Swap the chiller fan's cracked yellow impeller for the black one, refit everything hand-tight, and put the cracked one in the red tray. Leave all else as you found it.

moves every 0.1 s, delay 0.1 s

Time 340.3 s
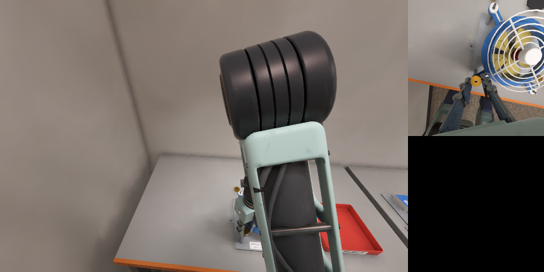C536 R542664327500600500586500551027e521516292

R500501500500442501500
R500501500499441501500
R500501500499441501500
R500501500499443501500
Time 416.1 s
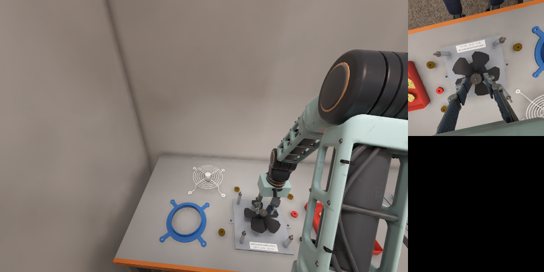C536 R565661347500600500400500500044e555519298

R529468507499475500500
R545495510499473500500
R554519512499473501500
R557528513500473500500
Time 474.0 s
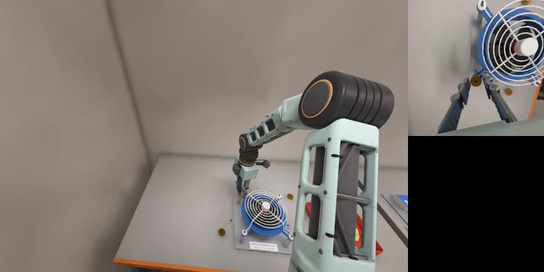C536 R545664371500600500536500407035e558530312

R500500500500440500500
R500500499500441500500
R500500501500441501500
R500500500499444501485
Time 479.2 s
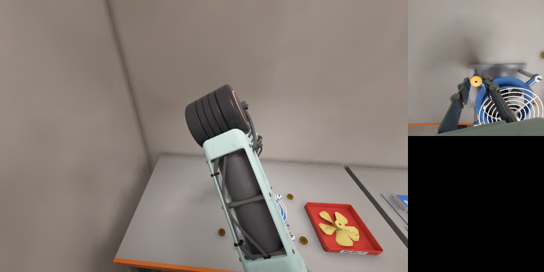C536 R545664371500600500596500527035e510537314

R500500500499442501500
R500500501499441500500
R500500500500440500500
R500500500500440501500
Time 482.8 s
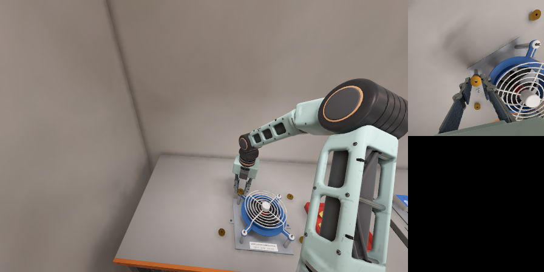C536 R545664371500600500589500455027e569534312

R500500500500559499500
R500500500500560499500
R500500500500560499500
R500500500500559499500
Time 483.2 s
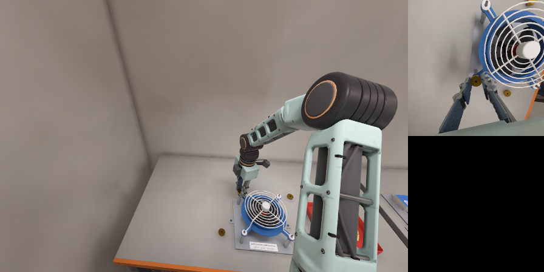C536 R545664371499600500521500402027e560530312

R500500500500560499500
R500500500500560499500
R500500500499559499500
R500500500499559499500
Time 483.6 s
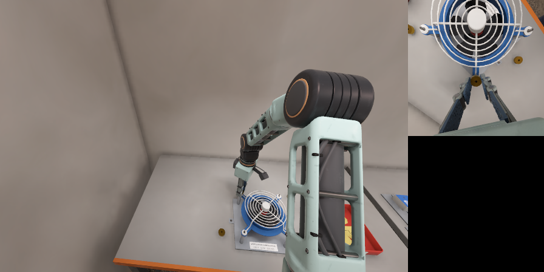C536 R545664371499600500436500423027e551529312

R500500500500560499500
R500500500500560499500
R500500500500559499500
R500500500500559499500
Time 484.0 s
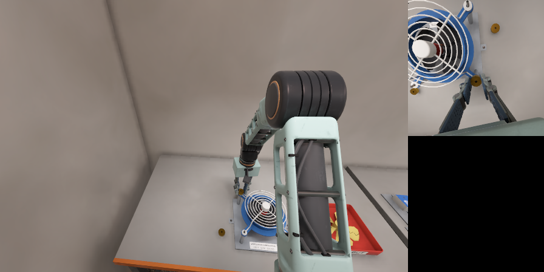C536 R545664371499600500400499502027e542528313

R500500500500560499500
R500500500500559499500
R500500500499559499500e474505502
R500499500499560499500
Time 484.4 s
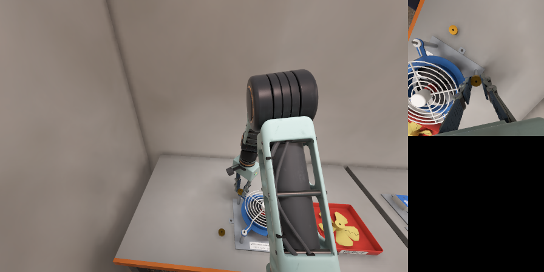C536 R545664371499600500439499580027e533529313

R500499500499559499500
R500499500499560499500
R500499500499559499500
R500499500499559499500
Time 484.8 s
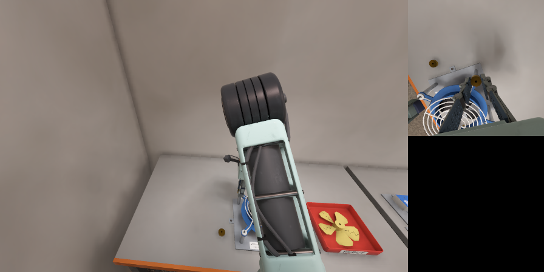C536 R545664371499600500525500597027e523531313

R500499500500559499500
R500499500500560499500
R500499500500560499500
R500499500500546499500
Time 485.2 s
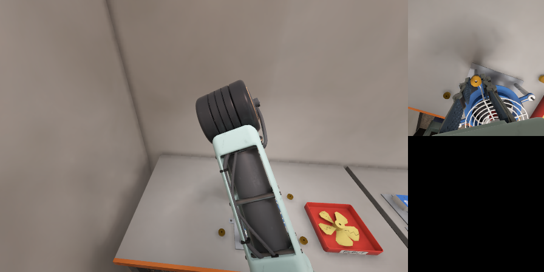C536 R545664371499600500591500542027e514535314

R500499500500523499500
hold
hold
R500499500500500499510
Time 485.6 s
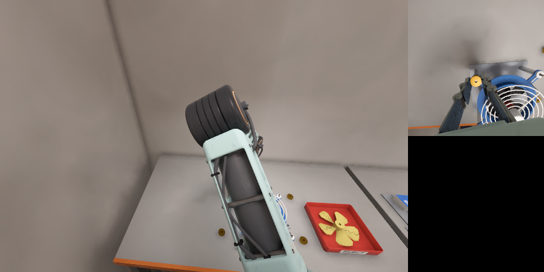C536 R545664371499600500599501512027e509537314

R500499500500500499508
hold
hold
R500501500499495500500
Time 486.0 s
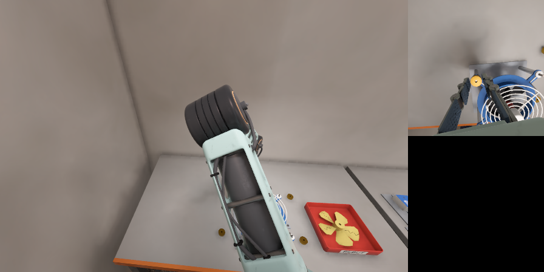C536 R545664371500600500599500512035e509537314

R500501499499475500500
R500500499500453500500
R501499500500442500500
R501500500500440500500
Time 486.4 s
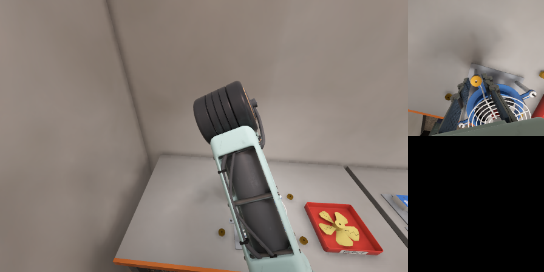C536 R545664371500600500583500555035e513536314

R500500500499440501500
R500500500499441501500
R500500500500440501500
R500500500500440501500
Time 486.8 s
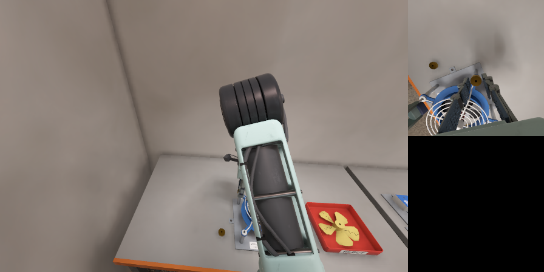C536 R545664371500600500508500600035e522532314

R500500499500441500500
R500500500500441500500
R500500500499441500500
R500500501499441501500e518498500
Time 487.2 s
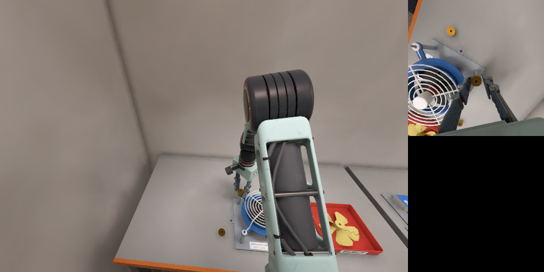C536 R545664371500600500427500568035e532529313

R500500500500441501500
R500500499500440501500
R500500500500441500500
R500500501500441500500
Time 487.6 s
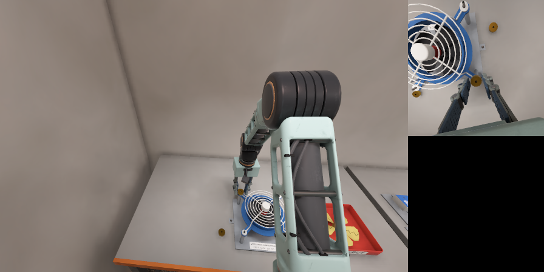C536 R545664371500600500401500485035e540528313

R500500500499441500500
R501500499499440500500
R500500500500441501500
R500500500500440501500
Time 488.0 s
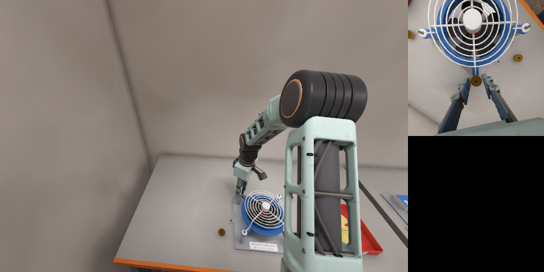C536 R545664371501600500450500414035e549529313

R500500500500440500500
R500501500499441500500
R500501499499440500500
R500500500500441501500
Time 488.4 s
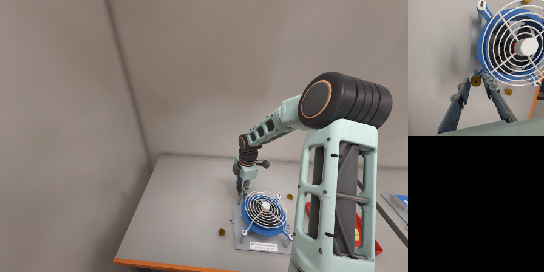C536 R545664371501600500536499407035e558530313

R499500500500440501500
R500500500500441501500
R500500500500441500500
R500500500500445500485
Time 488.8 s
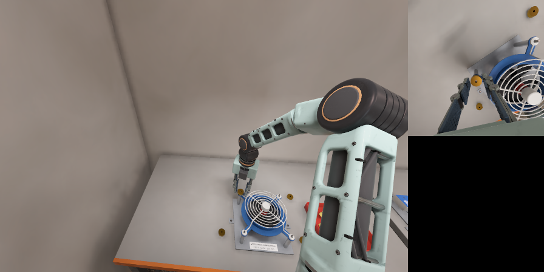C536 R545664371500600500595500470035e568533312

R500500500500465500500
hold
hold
R500500500
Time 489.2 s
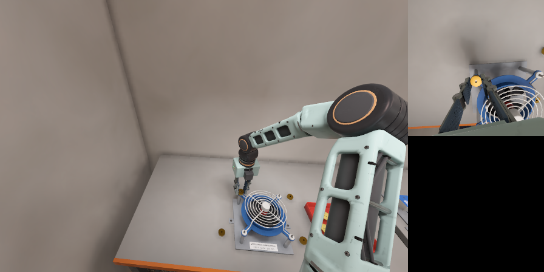C536 R545664371500600500599500512027e573536312

hold
R500500500500504500492
R500500500500525500500
R500500500500547500500
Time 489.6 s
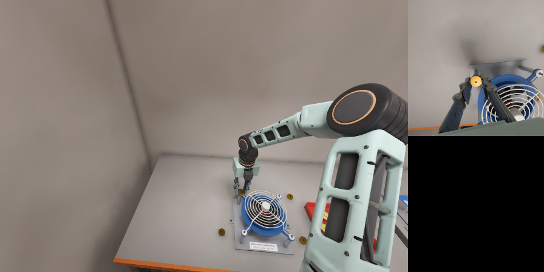C536 R545664371500600500600500505027e573536312

R500500500500557500500
R500500500500559500500
R500500500500560500500
R500500500500559500500
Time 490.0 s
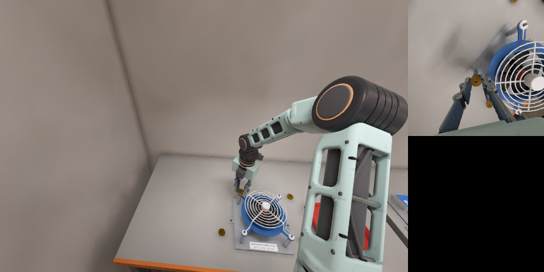C536 R545664371500600500570500429027e565532312

R500500500500560499500
R500500500500560499500
R500500500500559499500
R500500500500560499500e474496501
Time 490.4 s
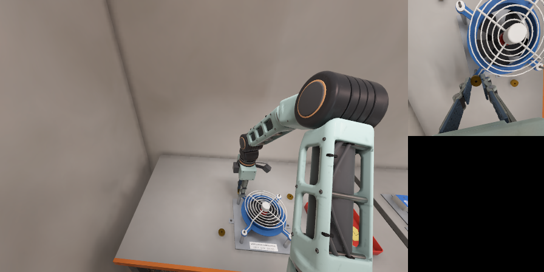C536 R545664371499600500488500401027e557530313

R500500500500560499500
R500500500500559499500
R500500500500558499500
R500500500500559499500
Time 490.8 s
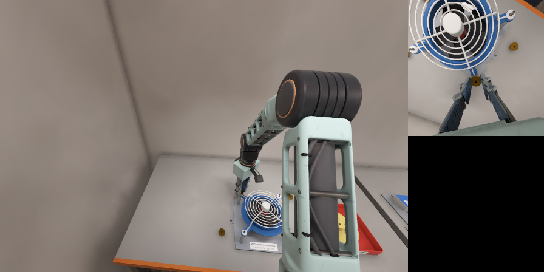C536 R545664371499600500415499448027e547528313

R500500500500559499500
R500500500499560499500
R500500500499559499500
R500500500500559499500
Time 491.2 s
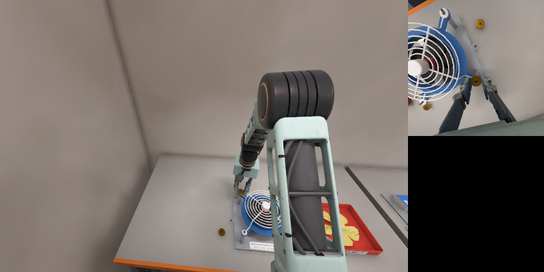C536 R545664371499600500406499534027e538528313

R500500500500560499500
R500500500500559499500
R500500500500558499500
R500500500499559499500
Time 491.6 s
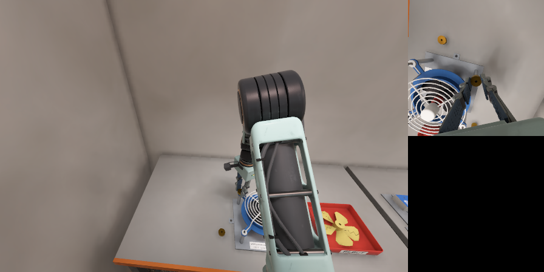C536 R545664371499600500467499594027e529530313

R500500500499559499500
R500500500499559499500
R500500500499559499500
R500500500499560499500
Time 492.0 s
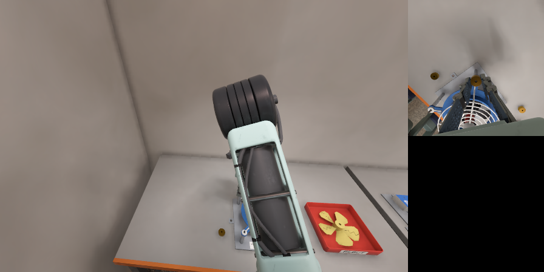C536 R545664371499600500553500585027e520532314

R500500500500560499500
R500500500500560499500
R500499500500559499500
R500499500500556499500
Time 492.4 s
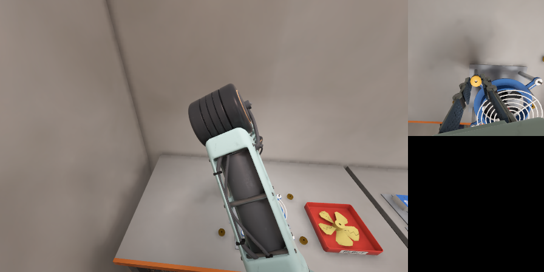C536 R545664371499600500599501513027e511537314

R500499500500536499500
hold
R500500499500504500500
hold
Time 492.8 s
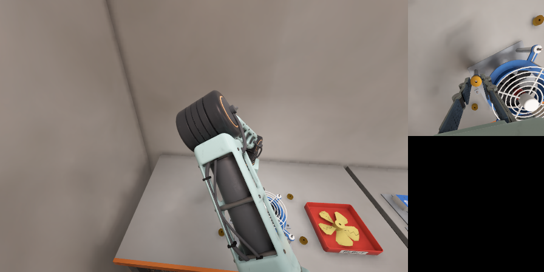C536 R545664371500600500596500472029e505540314

R500500499500501500510
R500500500500501500506
R500500500
hold
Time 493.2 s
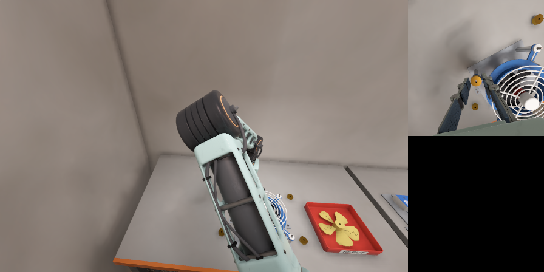C536 R545664371500600500596500471035e505540314

R500497500
R500484500500499500500
R501469499500495500507
R507457495500480500500e507476480
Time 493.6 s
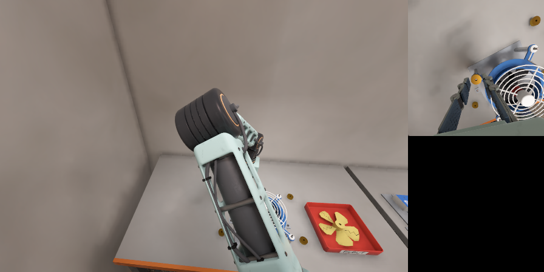C536 R545659371500600500596500472035e505539313

R516454489499464500500
R530467479499457500500
R543486470499457500500
R550500465499456501500
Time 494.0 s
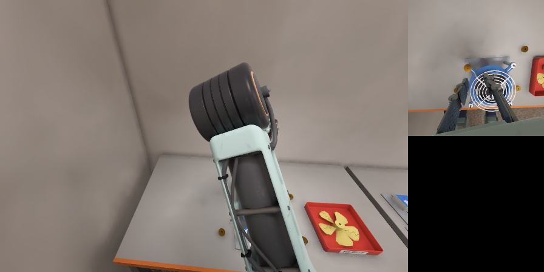C536 R554644365500600500597500523042e513526304

R551506464500455501500
R550508465500456500500
R549507465500456500500
R549507465499455500500
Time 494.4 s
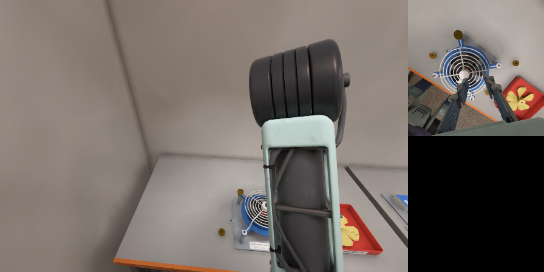C536 R577646350500600500562500578042e531519300

R551508465499455500500
R549513466500456500500
R545520468500456500500
R535535475500455499500
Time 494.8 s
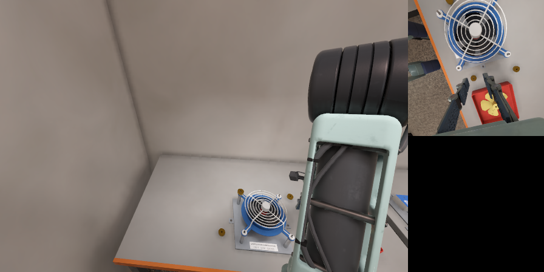C536 R598651335499600500501500600042e548517298

R523548484500455499500
R510550492500456500500
R503545497500457500500
R500535500500462500500
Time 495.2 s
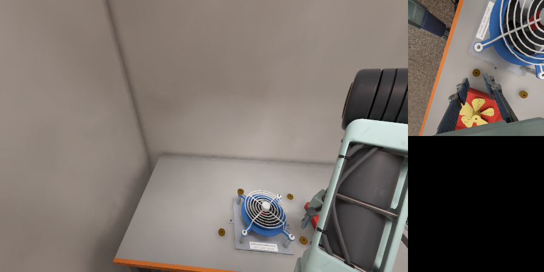C536 R607671329499600500439500579042e566525303

R499525501500469500500
R500514501501481500500
R500504500
hold
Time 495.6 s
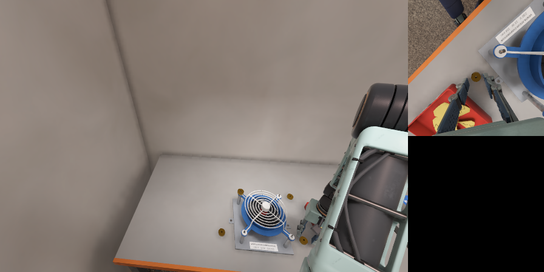C536 R607680329500600500414500550042e576531305

hold
R500510500
R500519500
R500519500
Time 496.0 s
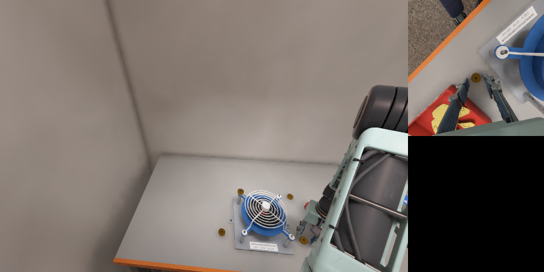C536 R607683329500600500414500551042e577532306

R500512501500500500478
R500505500
hold
hold
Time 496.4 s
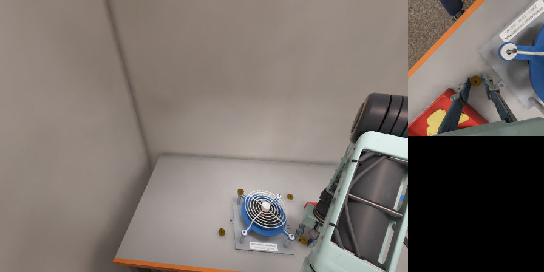C536 R607687329500600500414500551028e580536308

hold
hold
R500498500500498500492
R500490500500485500500
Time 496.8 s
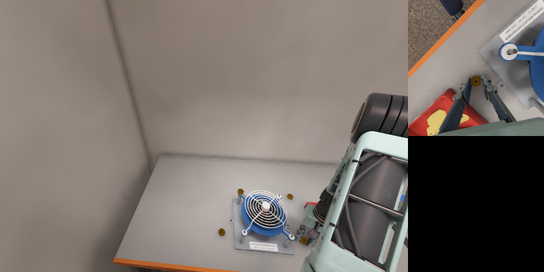C536 R607687329500600500414500550027e580536308

R500481500500471500500
R499476500500459500500
R497474500500452500500
R494471499500448500500
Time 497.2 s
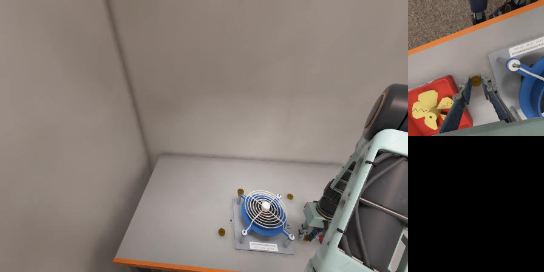C536 R606679329500600500400500504027e579531303

R492469498500447500500
R490468497500447501500e492480473
R487469496499448501500e491481473
R484471497499448500500
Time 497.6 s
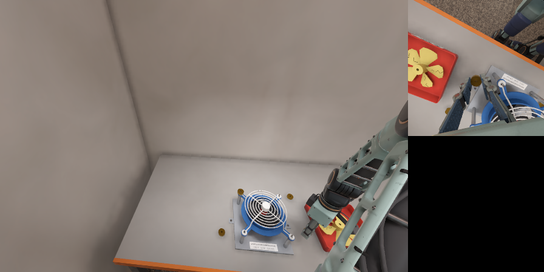C536 R603665328500600500427500432027e577522291

R482472495500447500500
R481473495500447501500
R481474495500447501500
R482477496499447501500
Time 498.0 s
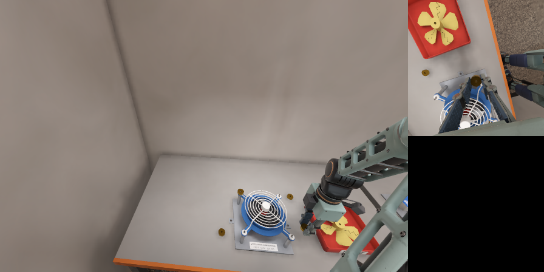C536 R595653326501600500498500400027e572514279

R484481496499448501500
R486485497500448501500
R487489497500448501500
R491500498500457501500
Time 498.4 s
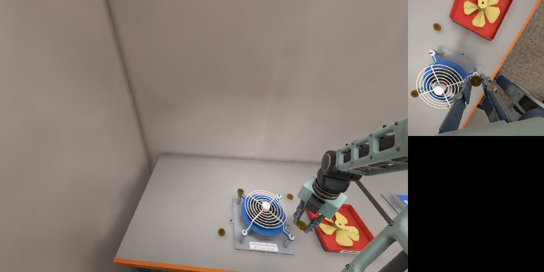C536 R588645324500600500569500428027e567510270

R495509499500468501500e514505498
R498508500500482500500e513505499
R500502500e505502499
Re501500500
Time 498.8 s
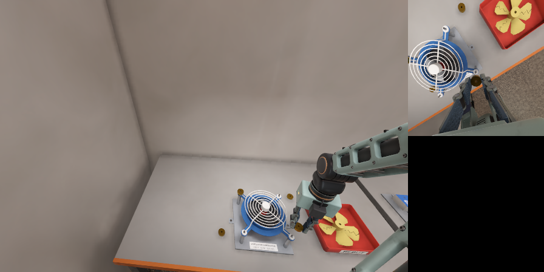C536 R586647324500600500592500461027e570511268

hold
hold
hold
R500501500
hold
